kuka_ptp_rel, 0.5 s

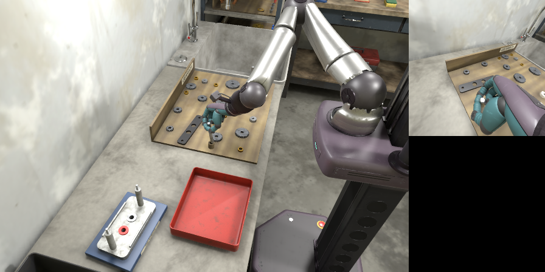R joints 54 71 72 129 52 -74 -29, 502 2 962, 32 29 -90, 56 -83 -7, 0, tips 17 40 106, 20 50 107, 7 45 63, -10 43 56, -22 41 51. Torso joints 772. Base. Camera 357 810 1697, 13 -72 -68, -98 -20 1

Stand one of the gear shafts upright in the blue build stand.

PTP_REL {A1 5.32, A2 2.07, A3 -0.85, A4 3.06, A5 -7.45, A6 3.90, A7 3.80}
